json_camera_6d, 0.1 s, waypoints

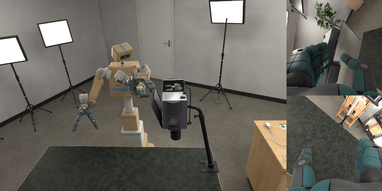R -498 276 1721, 13 96 -24, -87 -1 -49, 156, tips 0 -96 181, 43 93 184, 14 93 184, -14 93 184, -43 93 184. L 35 -34 1466, 82 44 -36, -37 89 25, 41, tips 0 35 180, 43 -32 183, 14 -32 183, -14 -32 183, -43 -32 183. Camera 1524, -9 -87 -48
{"right": {"position": [-0.498, 0.276, 1.721], "rotation": [0.472, -0.275, -0.838, -0.872, -0.005, -0.489], "gripper": 0.156, "thumb": [0.000, -0.096, 0.181], "index": [0.043, 0.093, 0.184], "middle": [0.014, 0.093, 0.184], "ring": [-0.014, 0.093, 0.184], "little": [-0.043, 0.093, 0.184]}, "left": {"position": [0.035, -0.034, 1.466], "rotation": [-0.435, 0.071, -0.898, -0.371, 0.894, 0.251], "gripper": 0.041, "thumb": [0.000, 0.035, 0.180], "index": [0.043, -0.032, 0.183], "middle": [0.014, -0.032, 0.183], "ring": [-0.014, -0.032, 0.183], "little": [-0.043, -0.032, 0.183]}}

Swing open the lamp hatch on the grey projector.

{"right": {"position": [-0.498, 0.276, 1.721], "rotation": [0.472, -0.276, -0.837, -0.872, -0.006, -0.490], "gripper": 0.156, "thumb": [0.000, -0.096, 0.181], "index": [0.043, 0.093, 0.184], "middle": [0.014, 0.093, 0.184], "ring": [-0.014, 0.093, 0.184], "little": [-0.043, 0.093, 0.184]}, "left": {"position": [-0.006, 0.004, 1.490], "rotation": [-0.463, 0.148, -0.874, -0.341, 0.880, 0.330], "gripper": 0.040, "thumb": [0.000, 0.035, 0.180], "index": [0.043, -0.031, 0.183], "middle": [0.014, -0.031, 0.183], "ring": [-0.014, -0.031, 0.183], "little": [-0.043, -0.031, 0.183]}}
